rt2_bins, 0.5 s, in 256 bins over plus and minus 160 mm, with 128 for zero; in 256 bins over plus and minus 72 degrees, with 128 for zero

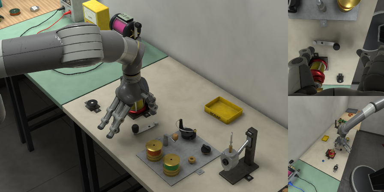R 545 -262 71, 0 0 -100, -93 37 0, 136, tips 0 -81 176, 30 124 157, 0 78 178, -30 122 159. Camera -539 -1030 1159, 67 45 -60, 53 -85 -4

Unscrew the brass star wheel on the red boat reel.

0 145 146 164 128 128 129 83 128 137 128 128 128 128 128 112 128 128 128 128
